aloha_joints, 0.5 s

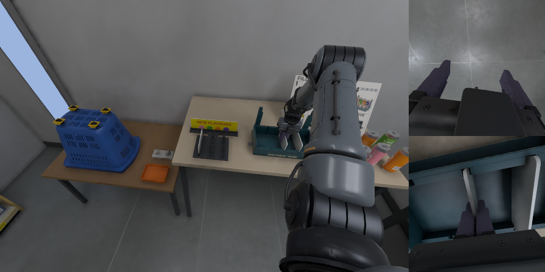R joints 0 114 -93 76 3 38 -12, 25 -816 863, 0 0 -100, -98 -22 0, 8. L joints 28 -5 -9 67 0 -96 9, 584 153 745, 0 0 -100, 0 -100 0, 94. Torso joints 387. Base. Head -70 45. Camera 187 -77 1523, 24 -67 -71, -94 -34 0
[0.493, -0.081, -0.151, 1.177, 0.007, -1.676, 0.164, 1.00, 0.008, 1.983, -1.625, 1.321, 0.052, 0.663, -0.210, 0.08, 0.387, 0.000, 0.000, 0.000, -1.227, 0.784]

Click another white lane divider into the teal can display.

[0.494, -0.081, -0.151, 1.179, 0.007, -1.678, 0.164, 1.00, 0.008, 1.984, -1.625, 1.320, 0.051, 0.664, -0.211, 0.31, 0.387, 0.000, 0.000, 0.000, -1.226, 0.784]
